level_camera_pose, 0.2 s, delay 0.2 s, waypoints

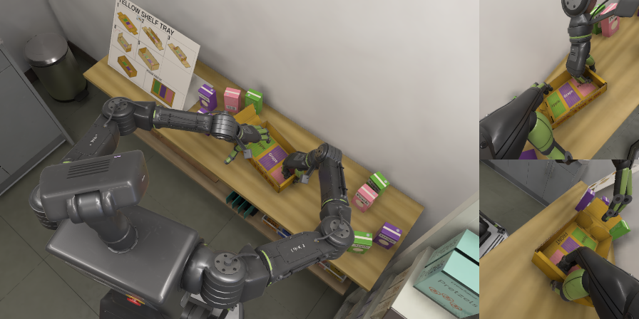R 165 1296 617, 2 99 -17, -79 12 61, 5, tips 17 36 124, 23 57 124, 7 54 123, -10 43 55, -22 42 51. L 8 1184 659, -12 99 -9, -81 -15 -57, 96, tips 15 36 106, 21 -130 107, 4 -130 108, -12 -131 104, -30 -123 85. Base. Camera 2116, -1 88 47, 100 1 0
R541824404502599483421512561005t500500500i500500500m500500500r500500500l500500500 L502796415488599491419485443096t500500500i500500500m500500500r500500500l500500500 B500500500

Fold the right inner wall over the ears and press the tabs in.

R544824398502599483421512561000t500519493i499492497m499494497r500499501 L503793420492600499408492462096m500500501r499500500l499499498
